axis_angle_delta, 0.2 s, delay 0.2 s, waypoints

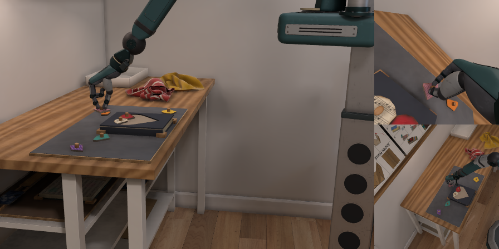R 715 214 872, 0 0 -100, 96 28 0, 1, tips 15 35 124, 16 58 126, 6 44 69. Camera -166 1413 1207, 41 -87 -26, -90 -43 1

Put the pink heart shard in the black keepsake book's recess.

position: -9.5 -3.5 0.7; rotation: -0.82 -0.03 0.57 0.9; thumb: 0.0 0.5 -0.1; index: 0.0 -0.5 -0.2; middle: 0.0 0.0 0.0
